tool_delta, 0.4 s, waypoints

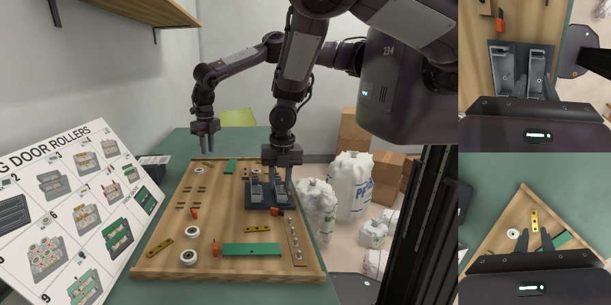R -97 323 866, 0 100 0, 74 0 67, 24. L 136 345 615, 0 100 5, 100 1 -7, 34. Base. Camera 1221, -1 36 93, 100 4 0

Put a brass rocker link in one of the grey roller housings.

R504500525500500500500 L458494470501499465490 B500500500
